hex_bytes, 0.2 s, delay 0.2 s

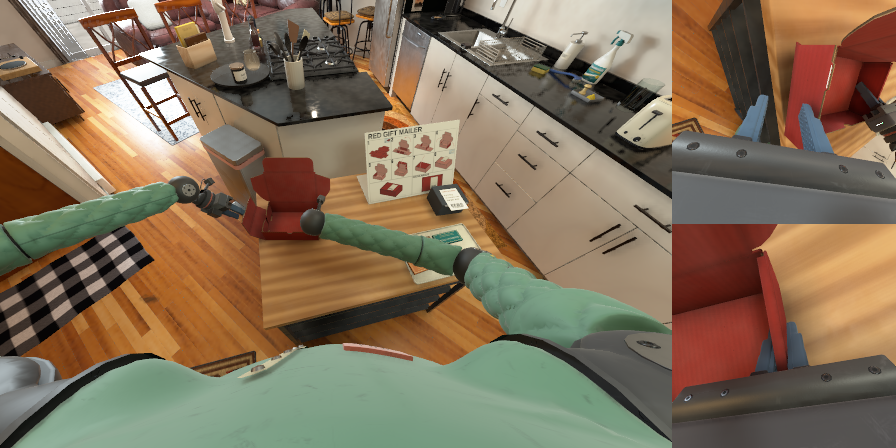R -69 757 547, 1 81 59, 100 0 -1, 9. L -374 695 536, 53 83 17, 85 -51 -12, 40. Base. Head -3 54. Camera 779, 0 82 58, 100 0 0

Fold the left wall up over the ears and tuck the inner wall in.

800800800800800800FFF7FA83382D7E0817812A2E800800800800800
